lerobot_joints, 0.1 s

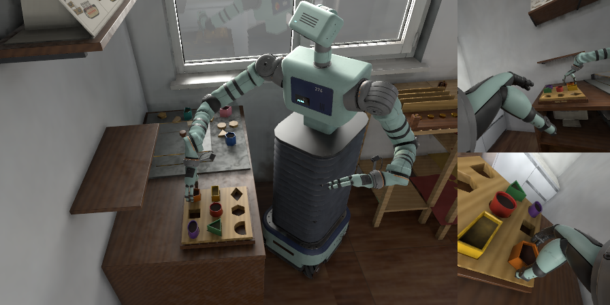R joints 50 46 -41 83 71 -62 25, 611 -207 61, 2 0 -100, 88 48 2, 62, tips 13 2 105, 20 76 105, 6 76 105. L joints -25 19 24 135 117 -67 -8, 309 248 163, 27 -74 -62, -84 14 -53, 81, tips 13 10 103, 18 -89 104, 3 -90 105. Torso joints 204. Base. Camera 1148 553 1005, -55 -55 -63, -67 74 -6
{"right_j1.pos": 50.4, "right_j2.pos": 46.3, "right_j3.pos": -40.7, "right_j4.pos": 83.0, "right_j5.pos": 70.9, "right_j6.pos": -61.8, "right_j7.pos": 24.8, "right_grip.pos": 76, "right_thumb_x.pos": 12.9, "right_thumb_y.pos": 2.0, "right_thumb_z.pos": 104.6, "right_index_x.pos": 19.9, "right_index_y.pos": 76.1, "right_index_z.pos": 105.2, "right_middle_x.pos": 5.7, "right_middle_y.pos": 76.1, "right_middle_z.pos": 105.4, "left_j1.pos": -24.5, "left_j2.pos": 19.3, "left_j3.pos": 24.1, "left_j4.pos": 135.5, "left_j5.pos": 116.8, "left_j6.pos": -67.1, "left_j7.pos": -7.7, "left_grip.pos": 100, "left_thumb_x.pos": 12.8, "left_thumb_y.pos": 10.3, "left_thumb_z.pos": 103.3, "left_index_x.pos": 17.8, "left_index_y.pos": -89.0, "left_index_z.pos": 104.3, "left_middle_x.pos": 3.4, "left_middle_y.pos": -89.5, "left_middle_z.pos": 105.2, "t1.pos": 203.6, "forward.pos": 0.0, "left.pos": 0.0, "turn_left.pos": 0.0}

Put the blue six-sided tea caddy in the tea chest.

{"right_j1.pos": 51.2, "right_j2.pos": 48.1, "right_j3.pos": -40.2, "right_j4.pos": 85.4, "right_j5.pos": 73.5, "right_j6.pos": -64.0, "right_j7.pos": 25.3, "right_grip.pos": 76, "right_thumb_x.pos": 12.9, "right_thumb_y.pos": 2.4, "right_thumb_z.pos": 104.6, "right_index_x.pos": 19.8, "right_index_y.pos": 76.2, "right_index_z.pos": 105.1, "right_middle_x.pos": 5.8, "right_middle_y.pos": 76.3, "right_middle_z.pos": 105.4, "left_j1.pos": -24.6, "left_j2.pos": 19.3, "left_j3.pos": 24.1, "left_j4.pos": 135.5, "left_j5.pos": 116.7, "left_j6.pos": -67.1, "left_j7.pos": -7.7, "left_grip.pos": 100, "left_thumb_x.pos": 12.8, "left_thumb_y.pos": 10.3, "left_thumb_z.pos": 103.3, "left_index_x.pos": 17.8, "left_index_y.pos": -89.0, "left_index_z.pos": 104.3, "left_middle_x.pos": 3.5, "left_middle_y.pos": -89.5, "left_middle_z.pos": 105.3, "t1.pos": 203.6, "forward.pos": 0.0, "left.pos": 0.0, "turn_left.pos": 0.0}
